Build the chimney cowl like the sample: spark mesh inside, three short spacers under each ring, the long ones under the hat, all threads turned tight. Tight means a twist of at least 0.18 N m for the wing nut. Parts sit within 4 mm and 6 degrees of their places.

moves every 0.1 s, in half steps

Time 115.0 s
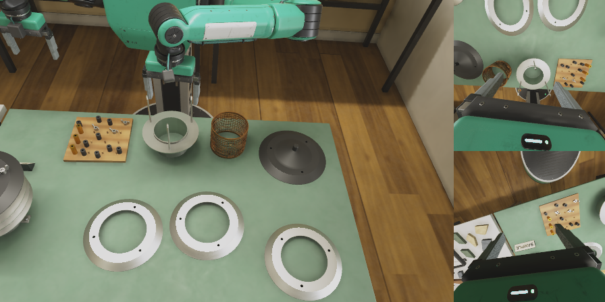C552 R367668464500600500599500488110e294628520 L474659415500600500401500511110e557619457

R502498502500500500460 L502498502500500500460
R506498498502500500460 L508502495500500500460
R513500491502500500460 L515506487500498500464
R526514476506500500460 L530524474500494500500
R539534461510500499460 L545548461500492500500
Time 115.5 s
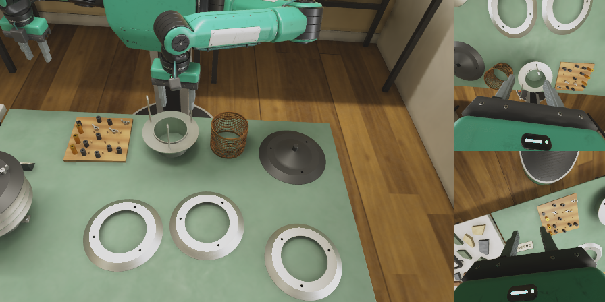C552 R371671460500600503599500488035e296626515 L479663411500600500400500508062e558621457

R549550450512500499480 L555566450500492500500
R554556446514500497500 L556570446500492500500
R556558446514500497500e550500416 L555568450498492500500e518534499
R554558446514500499500 L555566450498492500500e516530501
R554556446512500499500 L555566452498492500500
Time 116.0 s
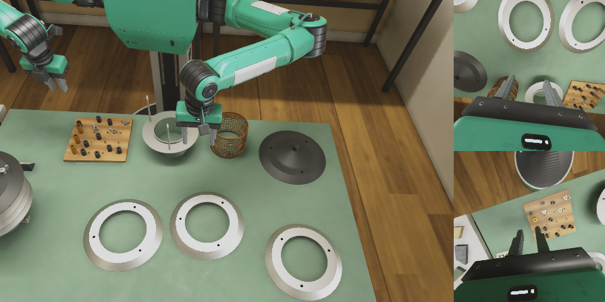C552 R386687444501598517599501488026e308626493 L494683396500600500400500500062e564631457

R554558446512500497500 L555568450500490500500
R554558446514500497500 L553568448500492500500
R554558444514500497500 L553568448498492500500
R554560444514500497500 L555568450498492498500
R552558446512500497500e574538435 L555568450500492498500
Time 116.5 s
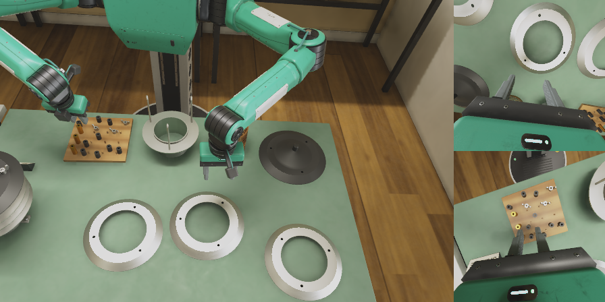C552 R400702430503595530599500488026e326635472 L508700382500600500400500493062e566642456

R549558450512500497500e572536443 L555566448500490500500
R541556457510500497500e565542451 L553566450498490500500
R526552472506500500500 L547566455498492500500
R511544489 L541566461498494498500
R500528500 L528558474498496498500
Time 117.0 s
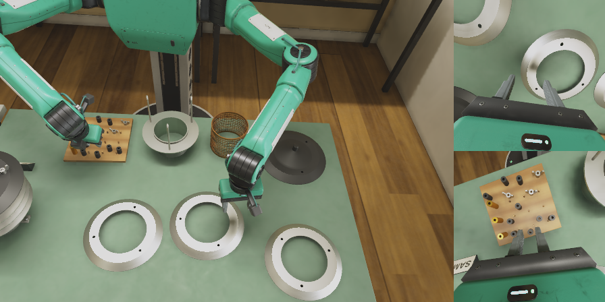C552 R409718420504593538599501488026e340644461 L523722367500600500401500485062e563651452

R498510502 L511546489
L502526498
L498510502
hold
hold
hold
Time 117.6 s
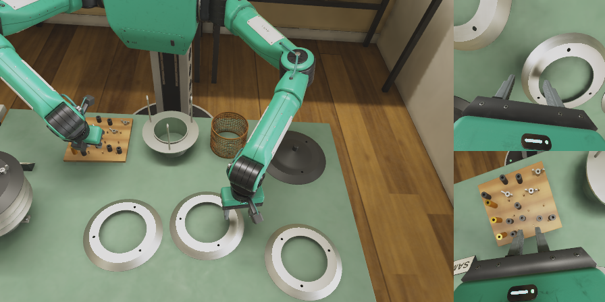C552 R409719420504593537599500488026e340645461 L524727367500600500401500484062e562655451

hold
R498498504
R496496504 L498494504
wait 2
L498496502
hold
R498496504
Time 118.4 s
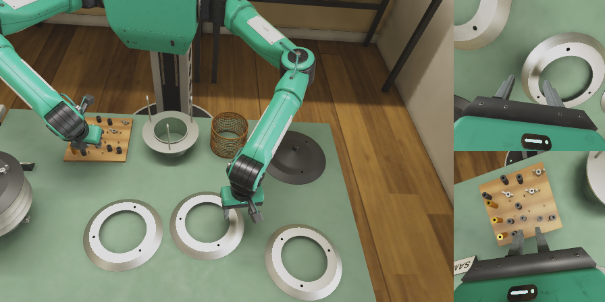C552 R409718420504593537599500488026e339645461 L523727367500600500401500484062e562655451

R495486514
R492476527
R489478545
R484490555
R489510541
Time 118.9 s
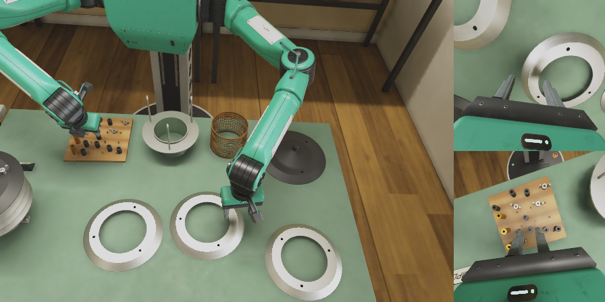C552 R406715430504593537599500488026e333642465 L523726367500600500401500484062e562655451

R495524518
R498520504e502508498
Re504500498
hold
hold
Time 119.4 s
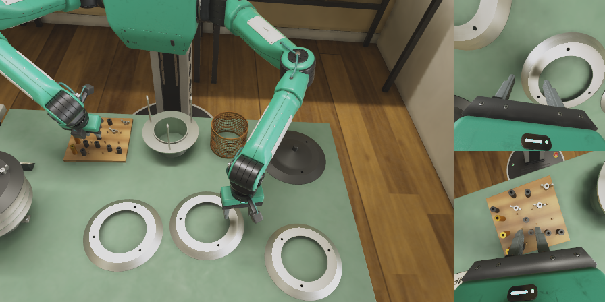C552 R406718431504593537599500488026e332643466 L523726367500600500401500484062e562655451

R498516500
R500534496
R500542496
R500540498
R500534500500500498500
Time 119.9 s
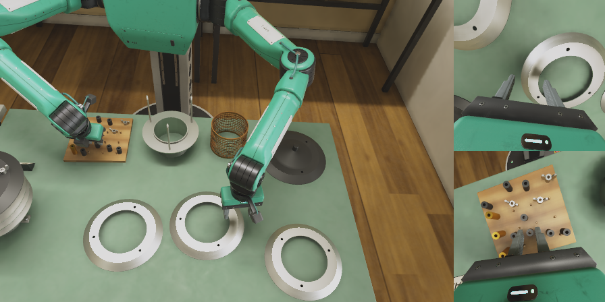C552 R406728429504593537599500488026e333648464 L523727367500600500401500484062e562655451

R500526502
R500514502
hold
hold
R498498502500500500475
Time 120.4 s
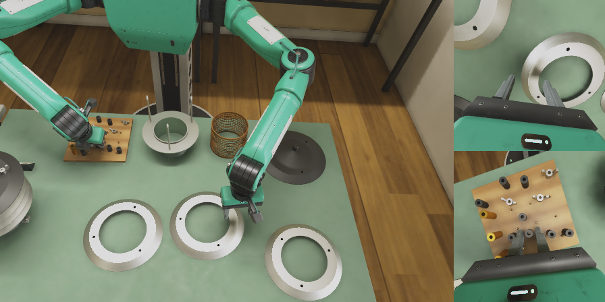C552 R407731429505593537599500488026e334651464 L523726367500600500401500484062e562655451

hold
hold
hold
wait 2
R498478502e502488500
R502456502e502472502
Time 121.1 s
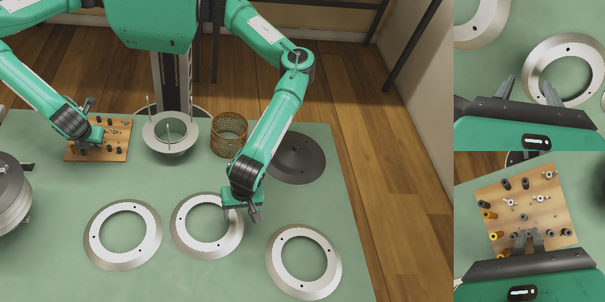C552 R406729429505593538599500488015e333649464 L523727367500600500401500484062e562655451

R516436497
R536424493
R557426486
R575436483
R581442482
